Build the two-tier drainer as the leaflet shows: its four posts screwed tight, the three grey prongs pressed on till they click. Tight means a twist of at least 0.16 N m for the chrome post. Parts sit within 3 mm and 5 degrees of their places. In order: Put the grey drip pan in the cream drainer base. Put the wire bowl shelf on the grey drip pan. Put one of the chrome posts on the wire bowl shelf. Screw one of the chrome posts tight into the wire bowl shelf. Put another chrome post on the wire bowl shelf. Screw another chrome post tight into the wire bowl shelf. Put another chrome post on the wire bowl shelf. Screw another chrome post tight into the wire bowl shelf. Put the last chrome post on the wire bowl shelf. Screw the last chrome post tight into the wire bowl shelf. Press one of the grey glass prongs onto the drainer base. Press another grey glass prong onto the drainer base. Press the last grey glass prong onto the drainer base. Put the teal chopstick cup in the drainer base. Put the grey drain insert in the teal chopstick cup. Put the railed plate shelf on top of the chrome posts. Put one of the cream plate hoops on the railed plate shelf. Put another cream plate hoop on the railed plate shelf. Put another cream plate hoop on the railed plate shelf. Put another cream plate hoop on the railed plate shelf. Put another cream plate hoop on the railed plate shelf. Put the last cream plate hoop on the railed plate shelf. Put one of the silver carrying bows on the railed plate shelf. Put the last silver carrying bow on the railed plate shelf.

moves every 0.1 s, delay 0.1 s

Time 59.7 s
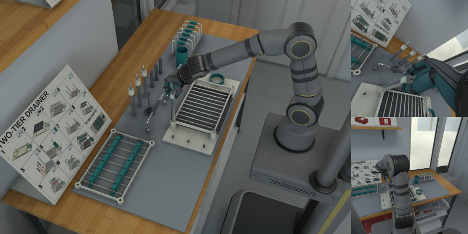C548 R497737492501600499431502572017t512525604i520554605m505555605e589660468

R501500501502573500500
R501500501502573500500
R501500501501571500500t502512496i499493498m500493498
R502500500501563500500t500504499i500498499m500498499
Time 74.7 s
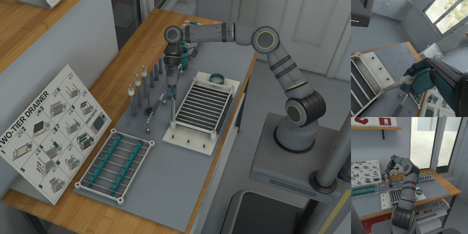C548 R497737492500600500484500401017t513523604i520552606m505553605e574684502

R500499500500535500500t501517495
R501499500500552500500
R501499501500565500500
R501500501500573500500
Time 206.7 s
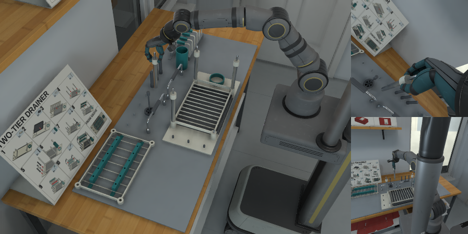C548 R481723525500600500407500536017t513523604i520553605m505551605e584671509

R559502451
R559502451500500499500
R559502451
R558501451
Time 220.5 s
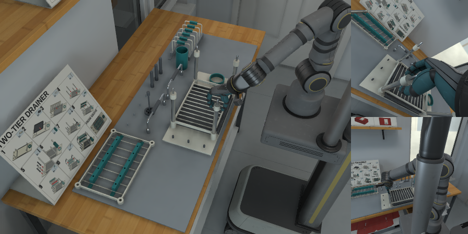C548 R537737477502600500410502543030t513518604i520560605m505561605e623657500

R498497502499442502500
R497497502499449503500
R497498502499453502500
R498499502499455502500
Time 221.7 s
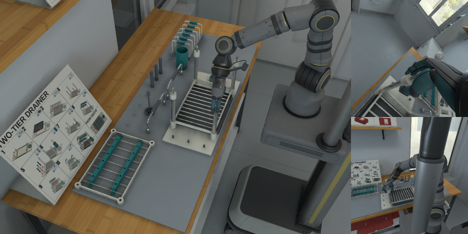C548 R537737477501600501476501403030t513518604i520560605m505561605e613658500

R500500501498434500500i500495500
R500501502499448499500t500505500i500495500m500495500
R500501502499466499500t500504500i500495500m500495500
Rt500501500i500495500m500495500
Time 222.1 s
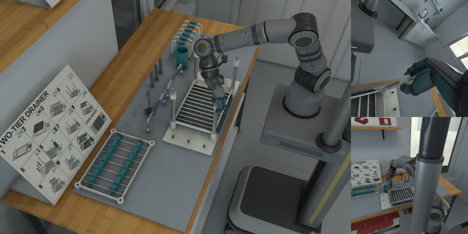C548 R536737477499600500541500409021t513522604i520556605m505556605e597665489

Ri500498500m500499500
Rt500509498i499496498m500497498
Rt501516495i499493497m500494496
Rt501518494i499491497m500492496
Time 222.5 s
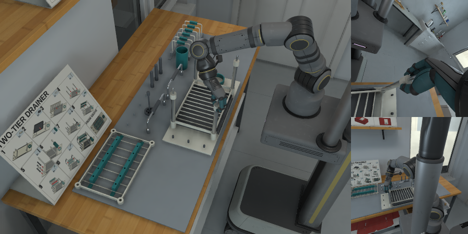C548 R536737477500600499550500413019t513523604i520555606m505554606e594667488

Rt501518494i499490497m500491496
Rt501517495m500491497
hold
hold
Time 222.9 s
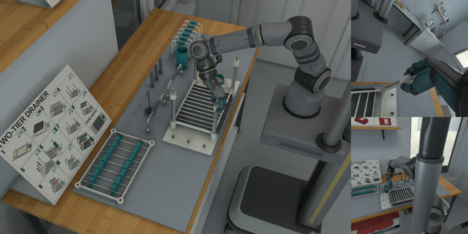C548 R536737477500600500550500413017t513525604i521554605m505554605e594667488

R501500501
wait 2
R501499501500513500500e509495501
R501499501500528500500
R501499502500547500500
R501499501500561500500
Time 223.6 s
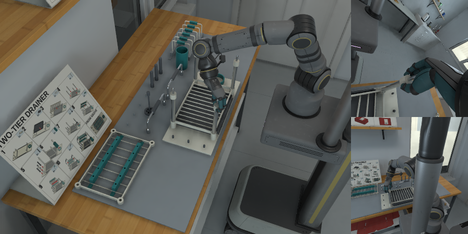C548 R536737477500600500537500407017t512524604i521553605m505553605e596666488

R501499501500571500500
R501500502499575499500
R501500502499573499500
R501500502499569500500
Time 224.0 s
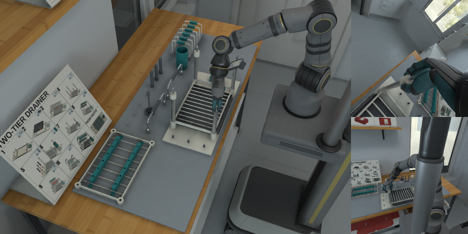C548 R536737477500600501476501403017t512525604i521553605m505554605e611659498

R501499501499562501500
R500499501499555502500t505516494
R500499501499549503500
R500499501499545502500
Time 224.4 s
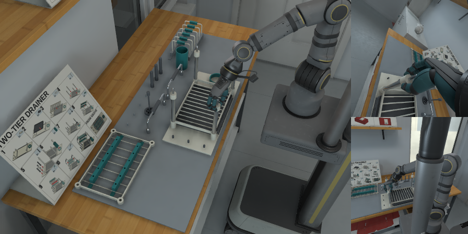C548 R537737477502600500420502440016t512526604i521554605m505555605e625657510

R500499500500544501500
R500499500500546500500
R500500500501551500500
R500499501501558500500
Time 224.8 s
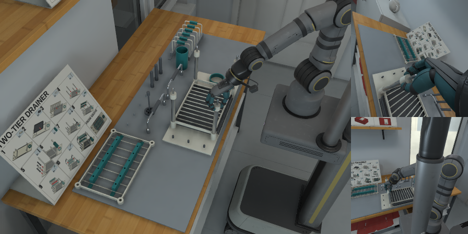C548 R537737477501600499402501483016t513526604i521554605m505554605e630657506

R499499501501565501500
R499499501501572501500
R499499501501576501500
R499499501502578501500
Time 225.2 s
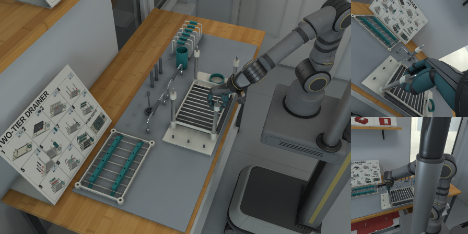C548 R537737477501600498415502552017t514525604i521555605m505554605e625657500

R499499501502579500500
R499499501502579500500
R500499502501579499500e438523483
R500499502501577499500t502513496i498492498m500493497
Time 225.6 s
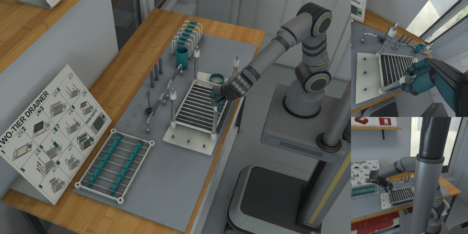C548 R537737477500600498480502598017t513524604i521554605m505553605e606660496

R500499502501569499500t501505499i499498499m500498499
R500499502501558498500t501500500i500501500m500501500
R500499501501539498500t500499500i500502500m500502500
R500499502501520499500t501499500i500502500m500502500
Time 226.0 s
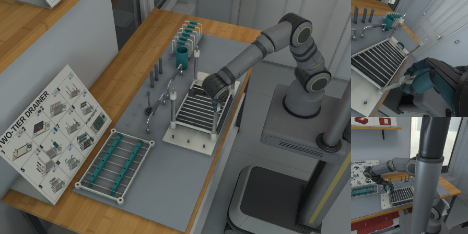C548 R537737477499600499542501591019t513523604i521554605m505554605e592667492

R500499502500496499500t501499500i500503500m500503500
R500499502500476500500t501496500i500505500m500505500
R500499501500455500500t500495500
R500499501500440500500t499496500m500503500
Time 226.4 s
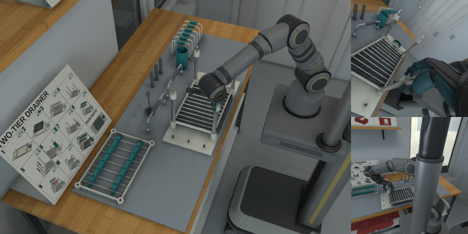C548 R536737477500600499546501589027t514520604i521559605m505559605e590668492

R500499501500429500500t499499500
R501499501500424500500
R501499501501422501500
R501499501501422501500i499500500
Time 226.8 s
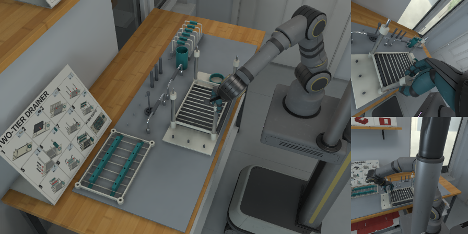C548 R536737477500600499487501599031t513517604i521561605m505561605e602661495

R501499501501422501500
R501499501500423501500
R501499501500427501500
R501499501499432501500
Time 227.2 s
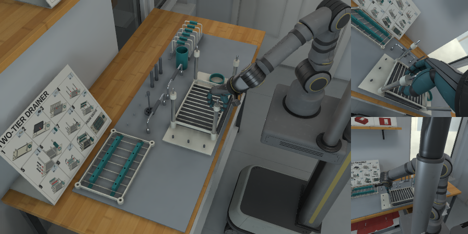C548 R537737477501600500413501550031t513517604i520561605m505561605e621657499

R499498501499439502500
R498497502499446502500
R497497502499452503500
R497498502500455502500
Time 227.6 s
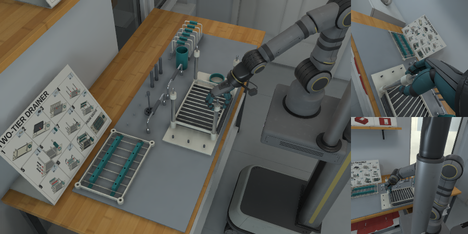C548 R537737477502600500400502495031t513518604i520561605m505561605e630657504

R498499502500455501500
R498500502500453501500
R499500501500448500500
R499500501499443501500
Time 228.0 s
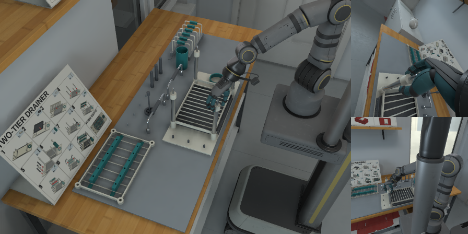C548 R537737477501600500413501450031t513518604i520561605m505561605e627657510

R498498500499436501500
R498497500498429502500
R497497500498425502500
R498498500498424501500t500502500i500498500m500498500
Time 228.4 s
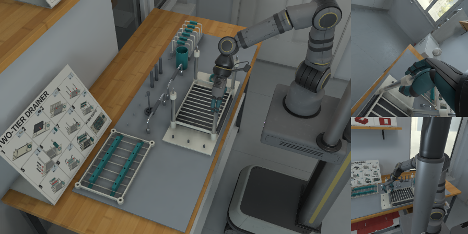C548 R537737477501600501468502405031t513518604i520561605m505561605e615658502

R499500501498430500500t500505500i500496500m500495500e443526461
R500501501498441499500i500496500m500495500
R501501502498459499500t500504500i500496500m500495500
R501501501499477499500t500504500i500496500m500495500
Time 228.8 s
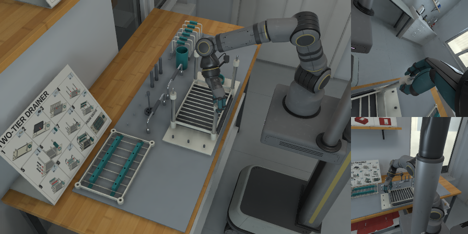C548 R536737477499600500537500407022t513522604i520557605m505556605e598664489

Rt500499500i500496500m500497500
Rt500499500i500499500m500499500
R500500502t500507498i500498499m500497498
Rt501515496i499495498m500494497
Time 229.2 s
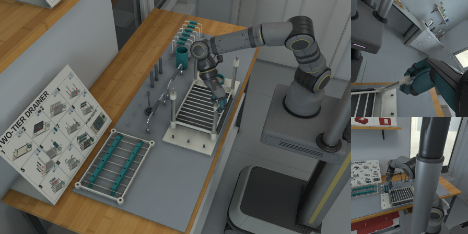C548 R537737477500600499550500413021t513521605i520554605m505554606e594666487

Rt502520494i499492498m500491497
Rm499491497
R500499501500501500500t501514496i499494498m499492497
R500500501500512500500t501512497i499495498m500493497
R500500501500526500500
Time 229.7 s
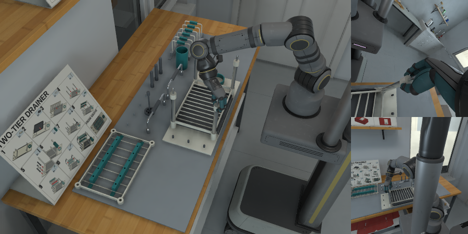C548 R537737477500600500550500413017t513524604i520554605m505554605e594667487

R500499501500544500500
R500499501500559500500
R500499501500570500500
R501500502500575500500t501513496
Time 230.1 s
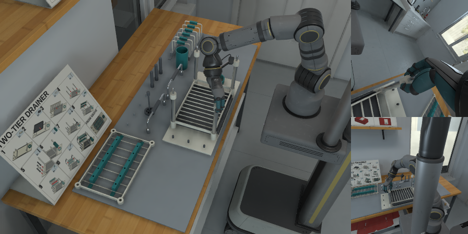C548 R536737477500600500516500401018t513524604i520554605m506554605e601662491

R501500502499573499500t501515495i499493498m499492497
R501500502499569500500t501517494m499490496
R500499501499562501500i499492498
R499499501499556502500i499491498
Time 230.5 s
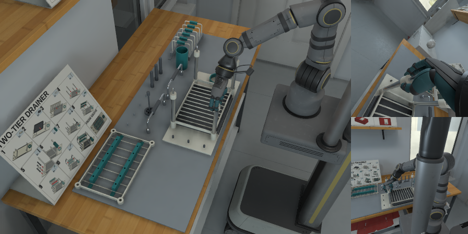C548 R537737477502600501437502422017t513526604i520554605m505555605e619657506

R499498501499550502500t502515495
R499499501499546502500
R499499501500544501500
R500499501500545501500
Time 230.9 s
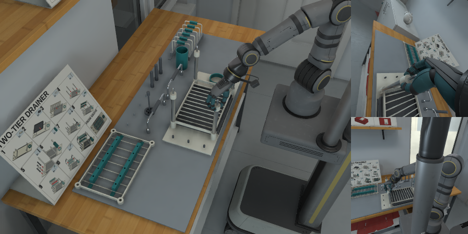C548 R537737477501600499408501460017t513525604i521554605m505555605e628657509

R500500501501550500500
R500500501501557500500
R499499502501565500500
R499499502501572501500
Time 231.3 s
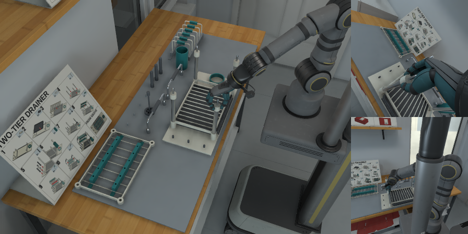C548 R537737477502600499401502516017t513526604i521554605m505555605e630657503

R499499502501576501500
R499499502501578501500
R500499502502579500500
R500499502502579500500e434519484
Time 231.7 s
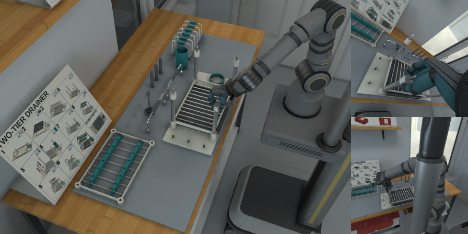C548 R537737477500600498441502581017t514525604i521554605m505554605e617658498

R500499502501579499500
R501499502501577499500t501514496i498493498m500492497
R501499502501569499500t500505499i499498499m500497499
R501499501501558499500t500500499i500501500m500501500
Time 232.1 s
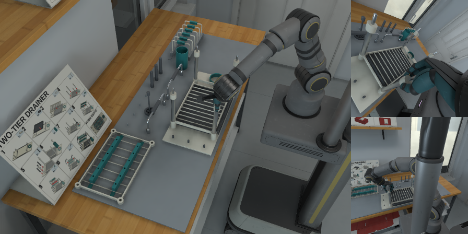C548 R536737477500600499519502598017t513524604i520553605m505554605e598663494

R501499501501540499500t500499500i501502500m500502500
R501499501500521499500t500499500i500502500m500502500
R500499502500498500500t501499500i500503500m500503500
R500500501500478500500t501496500i500506500m500505500
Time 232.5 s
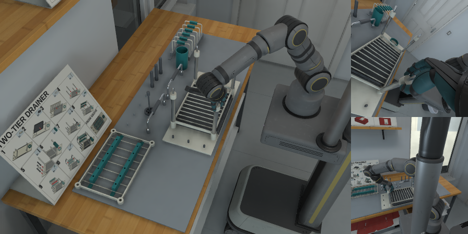C548 R537737477500600500556500583022t513521604i521555605m505556605e589668492

R500500501500457501500t500496500i500505500
R500500501500441500500
R500499501500430501500t499499500
R500499501500424500500
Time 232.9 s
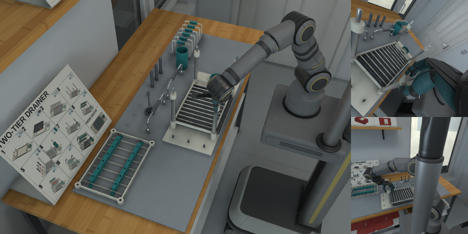C548 R536737477500600499518501598031t513517604i520561605m505560605e594665493

R501498501500422501500
R501499501501422501500
R501499501501422501500
R501499501501422501500
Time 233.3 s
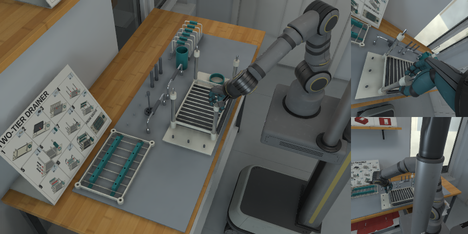C548 R536737477500600499442501581031t513517604i520561605m505561605e611659497

R501499501500426501500
R501499501500431501500
R499498502499439502500
R498497502499446502500
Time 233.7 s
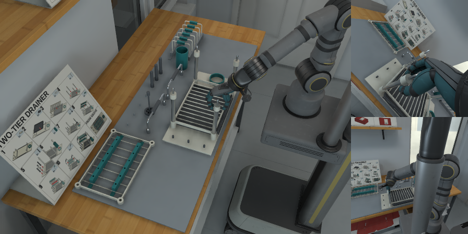C548 R537738477502600500402502518031t513517604i520561605m505561605e628657501

R497497502499451502500
R497498502499455502500
R498499502500455501500
R499500502500454501500
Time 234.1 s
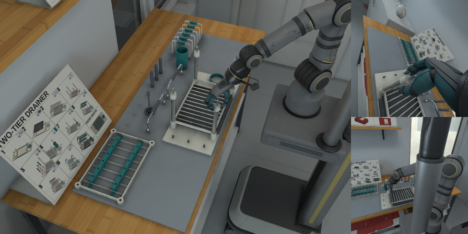C548 R537737477501600500406501467031t513517604i520561605m505561605e629657507

R499500501500449501500
R499500501499443501500
R498498500499436501500
R498497500498429502500
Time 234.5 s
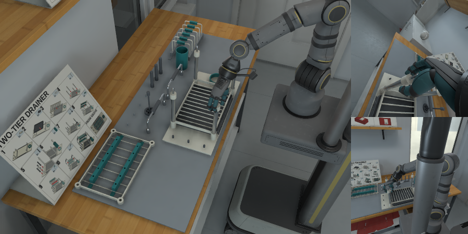C548 R537738478502600501435502424031t513517604i520561605m505561605e623657509

R497497500498425502500
R498498500498423501500t500502500i500499500m500498500e436523449
R499500501498430500500t500505500i500495500m500495500
R500501501498439499500t500505500m500495500
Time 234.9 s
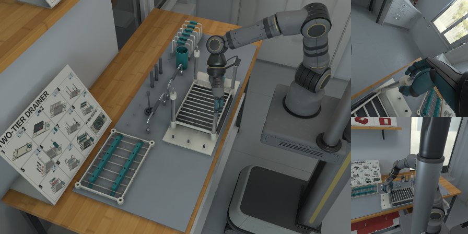C548 R536737477499600501505501400029t513518604i520560605m505560605e607660495

R501501502499458499500t500504500i500495500m500495500
R501501502499475499500t500504500i500495500m500495500
Rt500499500i500495500m500499500
hold
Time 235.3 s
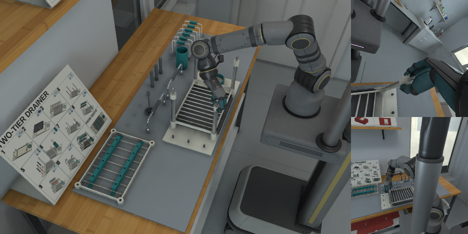C548 R536737477500600500548500412020t513522605i521554605m505554606e595666488

R500500502t500507498i499498499m500496498
Rt501513497i498495498m500493497
Rt501512497
Rt501512497i499494498m500493497
R500499501500501500500
R500499501500511500500
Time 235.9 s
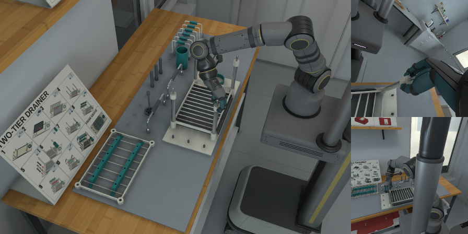C548 R537737477500600500550500413018t513524604i520553605m506554605e594667488

R500499501500524500500
R500499501500543500500e530484512
R500499501500558500500
R500499501500569500500t501513496m499492497
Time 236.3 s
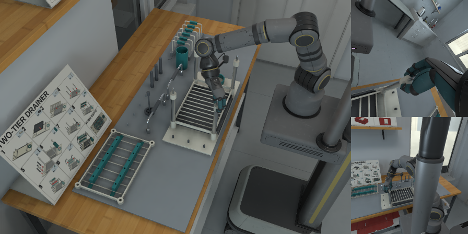C548 R537737477500600500533500406017t513524604i520553605m506554605e598664489

R500499502499574500500
R500500502499574500500t501515496i499493498
R500500502499570500500t501516495i499492497m499490496
R500499502499563501500t502516495i498491497
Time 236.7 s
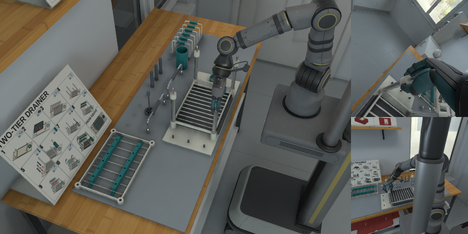C548 R537737477501600501453501412017t512525604i520553605m505555605e615658502

R499499501499556502500m500489496
R499498501499550502500
R499498501499546502500
R499499502500545501500
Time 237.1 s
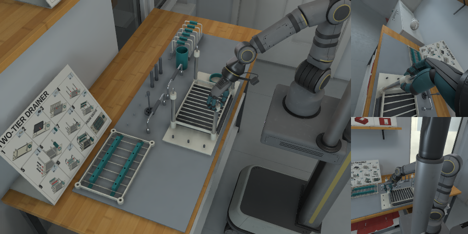C548 R537737477501600500412501453017t513525604i520554605m505555605e626658511

R500499502500545501500
R500499502501550500500
R500499502501556500500
R500499502501564500500
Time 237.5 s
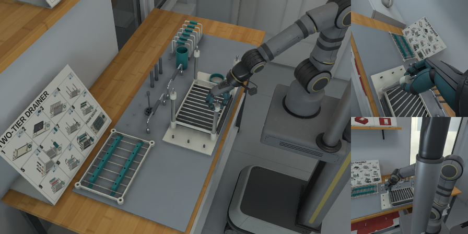C548 R537737477501600499400501499017t513525604i520554605m505555605e630657505

R499499502501571501500
R499499502501576501500
R500499502502578501500
R500499502502579500500
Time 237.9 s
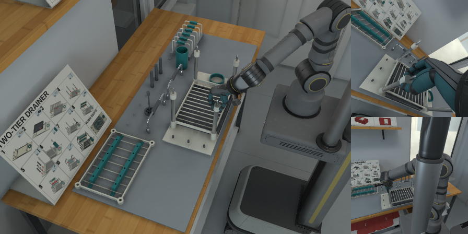C548 R537737477501600498424502565017t514525604i520554605m505554605e622657499

R500499502502579500500t499516495
R501499502501579500500
R501499502501578499500t499514496i499493498m499492497
R501499502501570499500t500506498i500497499m500496499
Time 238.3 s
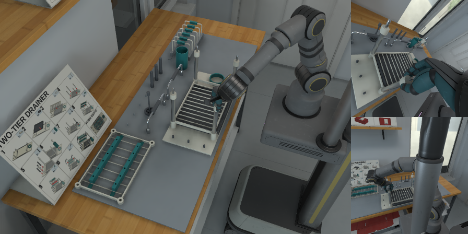C548 R536737477499600499497501600017t513524604i520553605m505554605e602662496

R501499502501560499500t501500500i500501500m500501500
R501499501501542499500t501499500i500502500
R501499501t501499500i500503500m500502500
R501499501500500500500t501499500i500503500m500502500
